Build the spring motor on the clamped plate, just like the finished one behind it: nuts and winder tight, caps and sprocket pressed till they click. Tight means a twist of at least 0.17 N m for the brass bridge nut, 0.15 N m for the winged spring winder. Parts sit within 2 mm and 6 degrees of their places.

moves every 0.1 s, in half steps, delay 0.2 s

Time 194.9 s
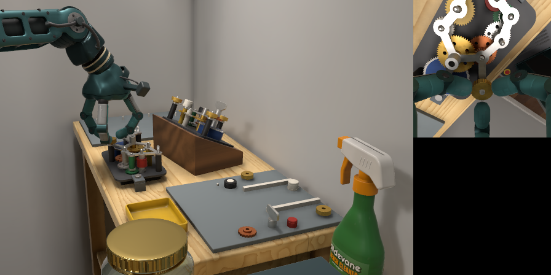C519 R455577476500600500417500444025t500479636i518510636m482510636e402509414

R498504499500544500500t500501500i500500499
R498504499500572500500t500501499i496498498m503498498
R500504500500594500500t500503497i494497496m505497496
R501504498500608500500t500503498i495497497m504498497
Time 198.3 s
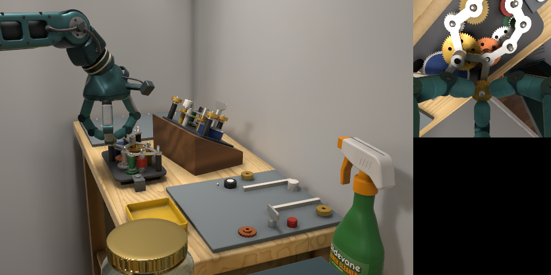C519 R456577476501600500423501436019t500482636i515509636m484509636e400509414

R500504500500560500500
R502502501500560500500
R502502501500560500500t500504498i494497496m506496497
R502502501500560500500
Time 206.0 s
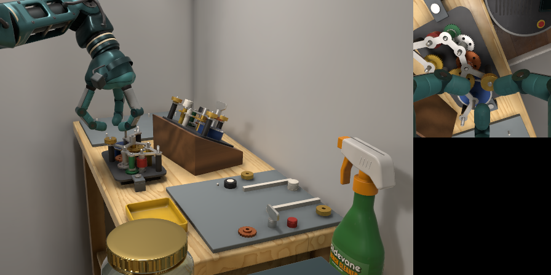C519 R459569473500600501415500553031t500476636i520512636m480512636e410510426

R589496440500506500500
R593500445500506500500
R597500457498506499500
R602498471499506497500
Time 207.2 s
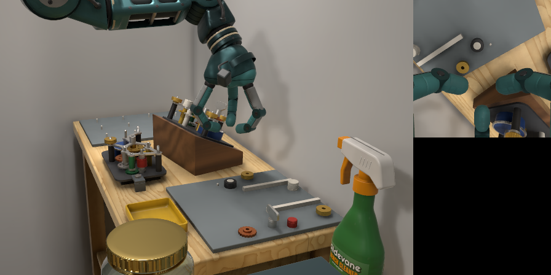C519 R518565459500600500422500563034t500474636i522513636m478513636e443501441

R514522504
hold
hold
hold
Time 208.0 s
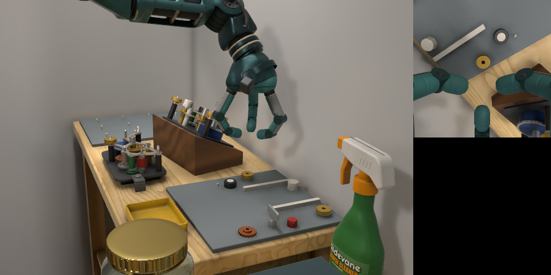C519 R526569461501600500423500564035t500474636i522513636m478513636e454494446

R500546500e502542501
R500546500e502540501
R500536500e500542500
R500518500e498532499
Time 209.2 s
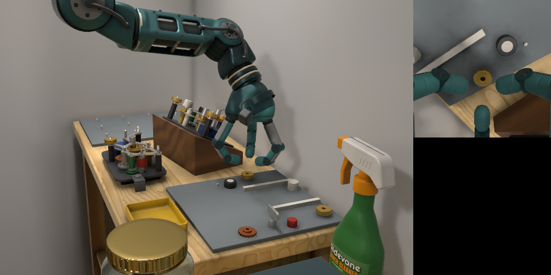C519 R526584461500600500424500565033t500475636i522513636m478513636e455506446

R498522499t500499500i500500501m500500501
hold
R500500500t500499501
Rt500502501i498499500m502499500
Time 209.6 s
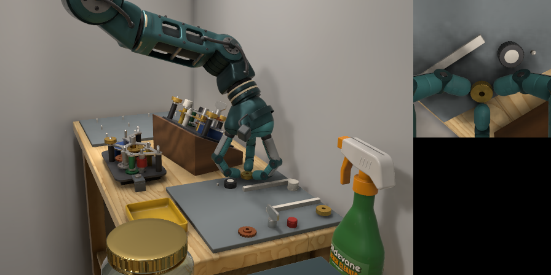C519 R526590461500600500424500565030t500477636i520512636m480512636e458504447

Rt500505501i495497500m505497500
Rt500505500
Rt500505500i495497500m505497500
Rt500504500i495497500m505497500
Rt500499499i499499499m501499499
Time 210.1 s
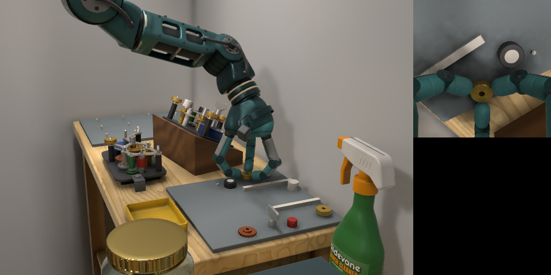C519 R526590461500600500424500565023t500480637i517510637m483510637e458504447

Rt500501497i496498496m504498496
Rt500502497i496497496m505497496
Rt500504498i495497497
Rt500503499
hold
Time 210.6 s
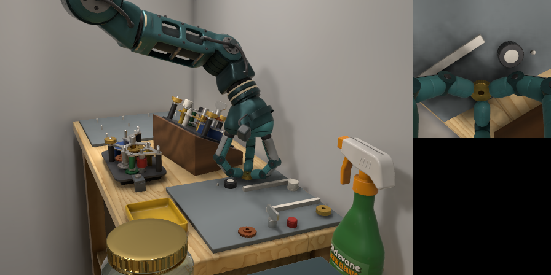C519 R526589461500600500424500565019t500481636i515509636m485509636e458504447

hold
R500478500
R502452501
R502428501
R498416499t500504498i495496497m506496497
R493410503
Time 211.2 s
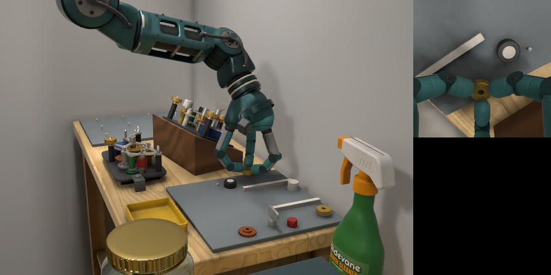C519 R526585461500600500424500565019t500481636i515508636m485509636e455506446

R482412510499498502500t500505497i493496495m507495495
R462422524499490502500
R439436535500484500500t500506496i492495494m508494493
R421450548500480500500
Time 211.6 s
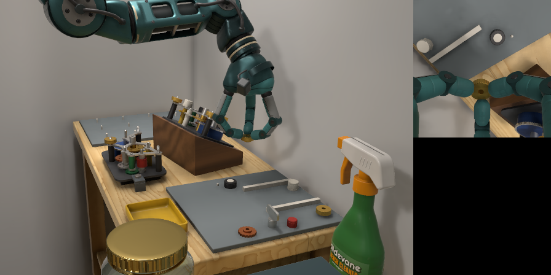C519 R524567462500600500423500564018t500481636i515508636m485508637e451509445

R412460551499478502500
R408470554499476502500
R408478554502478501500
R407488555502478501500
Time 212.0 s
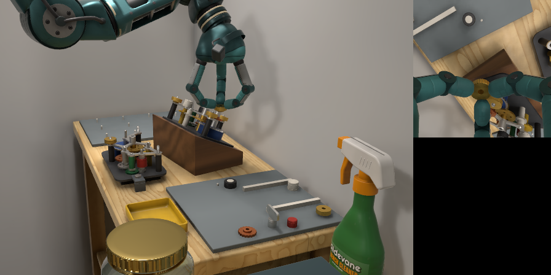C519 R509556470500600500416501554018t500481636i515508636m485508637e440514445

R405498554499478502500t500507496i492494494m508494493
R405508554499478502500i492494494m508494493
R408518554502478501500i492494494m508494493
R413528550502476501500i492494494m508494494
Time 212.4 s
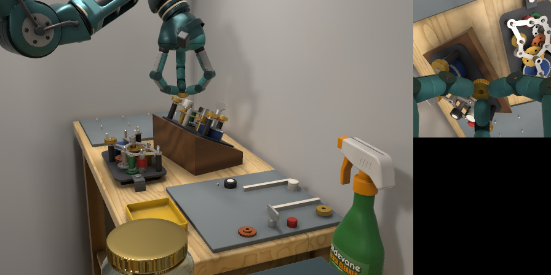C519 R490553482500600499408501539018t500481636i515508636m485508637e429517445

R421536545501476503500i492494494m508494494
R441550534501484503500i492494494m508493494
R463564522i492494494m508493494
R483562508i492494494m508493494
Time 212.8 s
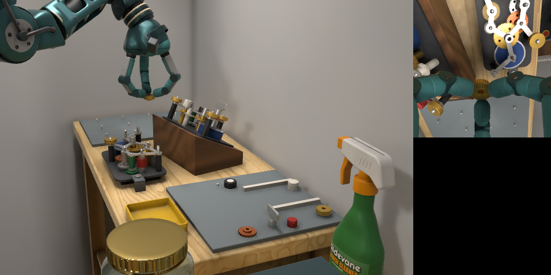C519 R472558492500600499403500524018t500481636i515508636m485508637e421519443

R494550501i492494494m508493493
R500530500i492494494m508493493
Ri492494494m508493493
Ri492494494m508493494
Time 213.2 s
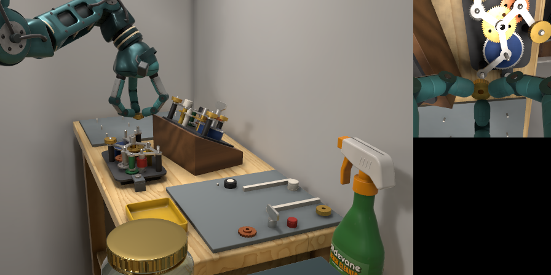C519 R467570495500600500402500521018t500481636i515508636m485508637e418520442

Ri492493494m508493494
Ri492493494m508493494
R498504499501500498500i492493494m508493493
R497508501i492493494m508493493
R497510501i492493494m508493493
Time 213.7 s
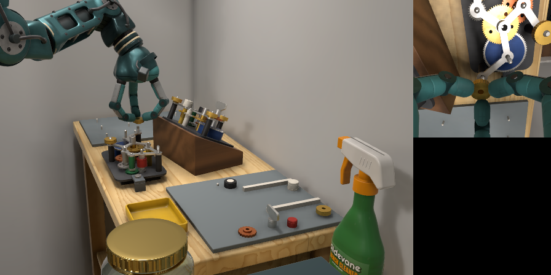C519 R467571495499600500402499521018t500481636i515508636m485508637e418520441

R499510502i493493494m508493494
R500510500i493493494m508493494
R500510500i493493494m508493494
R500512500i493493494m508493493
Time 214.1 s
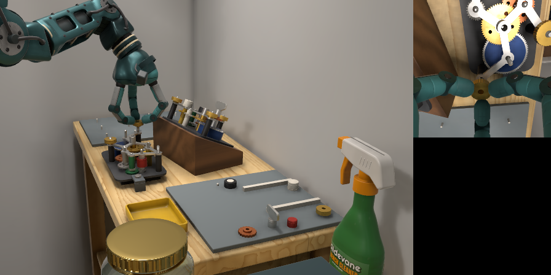C519 R466573495500600500402500521018t500481636i515508636m485508637e418520441

R500510500i493493494m508493493
R500506500i493493494m508493493
Ri493493494m508493494
Ri493493494m508493494
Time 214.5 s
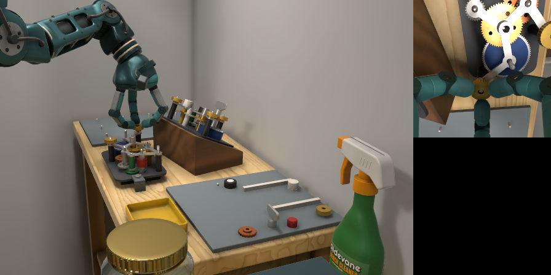C519 R466576495500600500402500521018t500481636i515508636m485508637e418520441

Ri493493494m508493494
Ri493493494m508493494
R503502499i493493494m508493494
R503502499500506500500i493493494m507493494
R503504499500536500500i493493494m507493494
R503504499500570500500i493493494m507493494
R503504499500590500500i493493494m507492494
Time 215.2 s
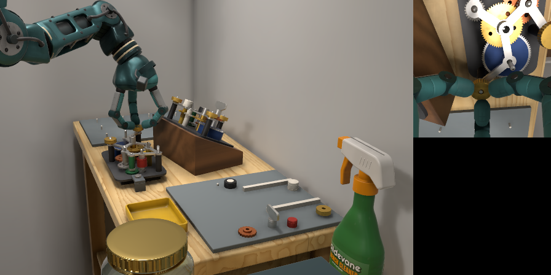C519 R466576495500600501403500522018t500481636i515508636m485508636e418520441

R503502499497588501500t500505497i495495496m506494496
R503500499497558501500t500502499i498498499m502498499
R501498498499518502500t500499500i501500500m499500500
R501498498500468500500t500498500i501501500m499501500
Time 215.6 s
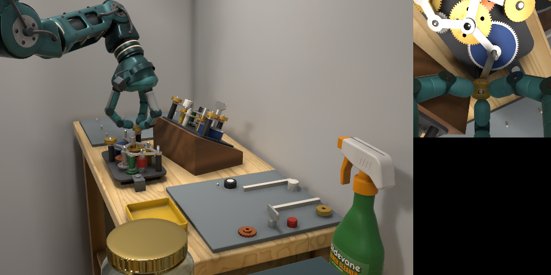C519 R467576495501600501428500569018t500481636i515508636m485508636e422518449

R501498498500430500500t500497500i502501500m498501500
R499500497500412500500i502501500m497502500
R499500497500414500500t500504500i499500500m503498500
R501502498500444500500t500506500
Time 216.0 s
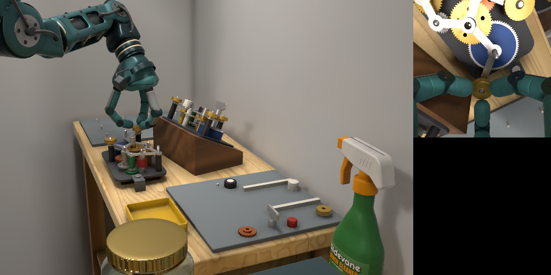C519 R467576495500600500419500558021t500479636i516509637m485509636e421518447

R500504500500484500500i499500500
R500506500500534500500t500502500m500500499
R498506499500570500500t500502498i496498498m504498497
R499504497500590500500t500504497i493496496m506496496
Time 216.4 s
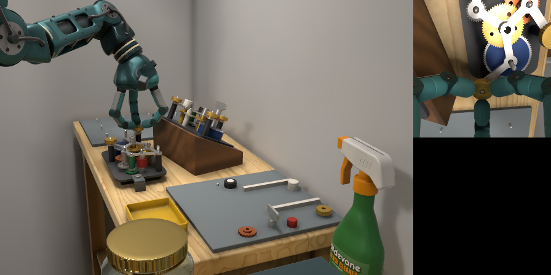C519 R467576495500600500402500522019t500483637i516509637m485509637e418520441

R498502499500590500500t500502499i496498498m504498498
R498500499498560499500t500501500i499499500m501499500
R498498499497520501500t500499500i501500500m499500500
R498498499499470502500t500498500i502501500m499501500
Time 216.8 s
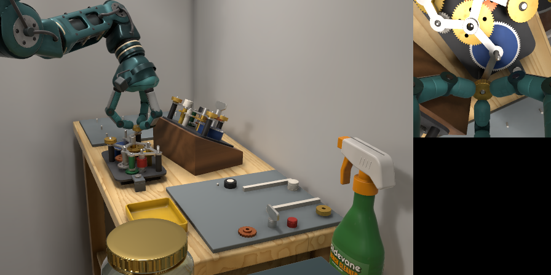C519 R467576495501600501428500569019t500483636i516509636m485509637e422518449

R498498499500430500500t500497500i503502500m498501500
R498498499500410500500t500497500m497502500
R501500498500414500500t500503500i497498500m503498500
R501502498500444500500t500506500m505497500
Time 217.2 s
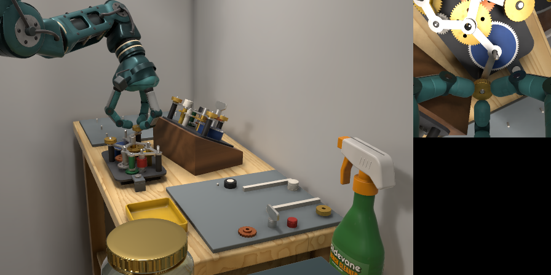C519 R467576495500600500419500559021t500481637i517510637m484509637e421519447

R500504500501484498500m505497500
R500504500500534500500t500500499i495497500m501500499
R500506500500572500500t500502498i498499498m503498497
R500506500500590500500t500504497i494497496m507496495
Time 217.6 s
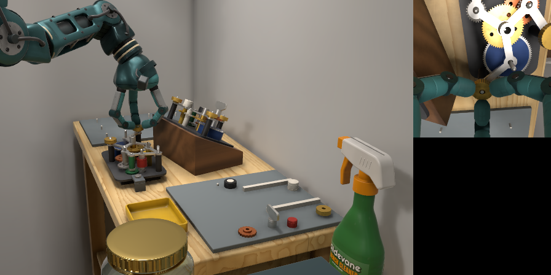C519 R467576495501600500402501522019t500483638i516509637m485509638e418520441

R500504500500590500500m507496496
R500500500500560500500t500501499i498499499m502499499
R500498500499520502500t500499501i500500501m499500501
R500498500499470502500t500498501i501501501m498501501
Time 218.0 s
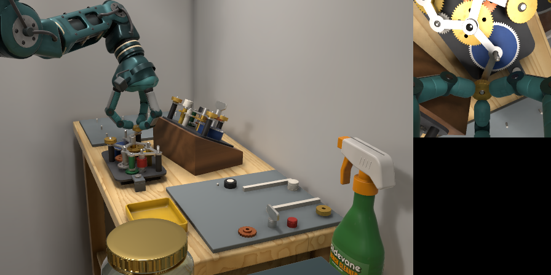C519 R467576495501600501427500569019t500482637i515509637m485509637e422518449

R500498500500432500500t500497500i502501500
R499500497498412499500t500497500i503502500m497502500
R499500497498412499500t500504499i496498499m504498499
R500502500500444500500t500506500m506497499
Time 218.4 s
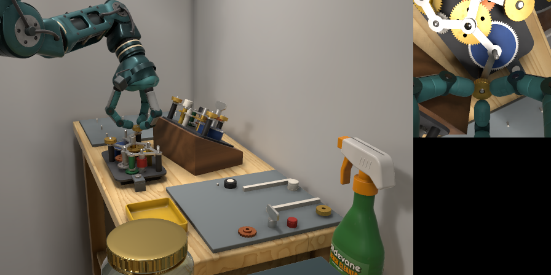C519 R467576495500600500419500559021t500481637i516509637m484509638e421518447

R500504500501484498500
R500504500500534500500t500501499i499499499m502499499
R500506500500572500500t500503497i495497496m505497496
R500506500500592500500t500506495i492495494m508495493
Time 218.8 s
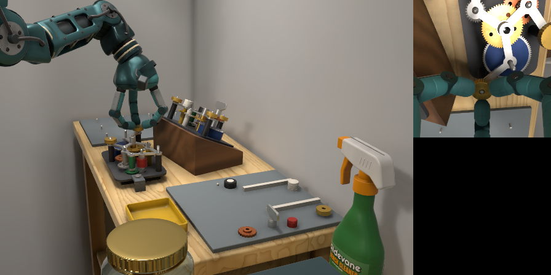C519 R467576495501600500402501522019t500482638i515509638m485509638e418520441

R500504500500590500500t500505496i493496495m507496495
R500502500500558500500t500502499i497498499m503499499
R500498500499518502500t500500501i500500501m500500501
R500498500499470502500t500498501i501501501m499501501
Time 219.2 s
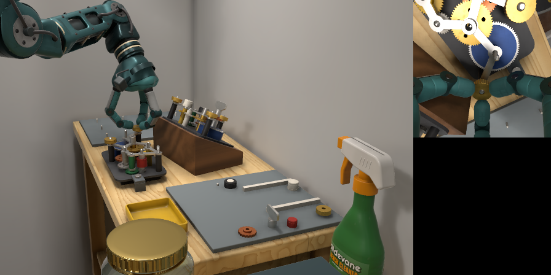C519 R467576495501600500428500569019t500482637i515509637m485509637e422518449

R500500500500432500500t500497500i502501500m498501500
R501500498500412500500t500497500i503502500m497502500
R499500497498414499500t500505499i498499499m504498499
R501502498501444498500i499499499m506497499
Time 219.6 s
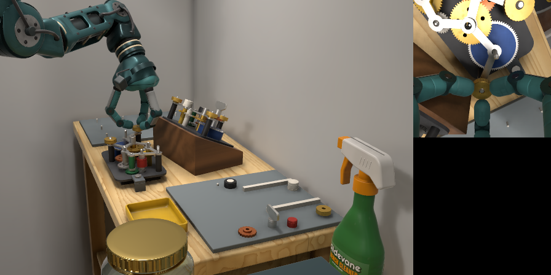C519 R467576496500600500419500558021t500480638i516509638m484509638e421518447

R500504500501484498500t500506499
R500506500500534500500t500501499i498499499m502499498
R500506500499572502500t500504496i495497496m506497495
R498506499499590502500t500506495i491495494m509495493
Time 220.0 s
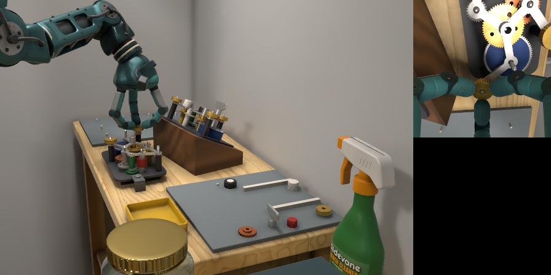C519 R467576495501600501402501522019t500483638i516509637m485509638e418520441

R498504499500590500500t500506497i492496496m508496495
R498500499500560500500t500502500i497498499m503498499
R498498499500520500500t500500501i500500501m500500501
R498498499499470502500t500498500i501501500m499501500
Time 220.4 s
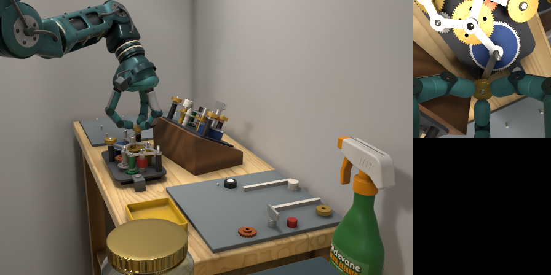C519 R467576495501600501427500569019t500482636i516509636m485509637e422518449

R498500499497432501500t500497500i502501500m498501500
R498500499498412499500t500497500i503502500m497502500
R501500498501414498500t500504499i497498499m504498499
R501502498500444500500t500506499i495497499m505497499
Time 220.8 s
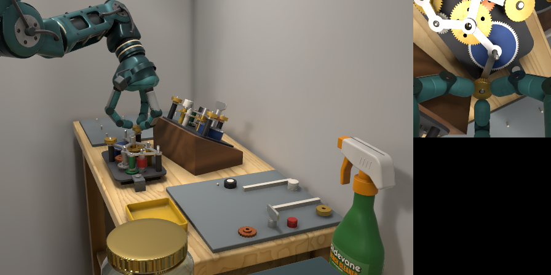C519 R467576495500600500419500558021t500481637i517510637m484509637e421518447

R501504498500484500500
R500504500500534500500t500500499i499500500m502499499
R500506500500572500500t500503497i496498497m505497496
R500506500500590500500t500505496i493496495m508495494
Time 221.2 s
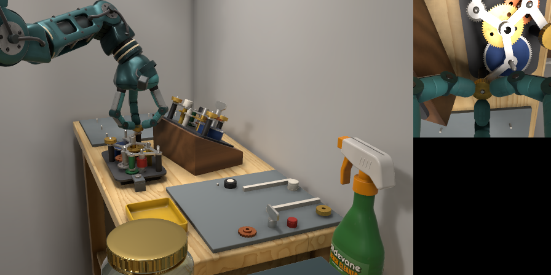C519 R467576495500600500402500522019t500483637i516509637m485509638e418520441

R500504500500590500500m507496495
R500500500500560500500t500502500i498499499m503499499
R500498500499520502500t500499501i500500501m500500501
R500498500499470502500i501501500m499501500
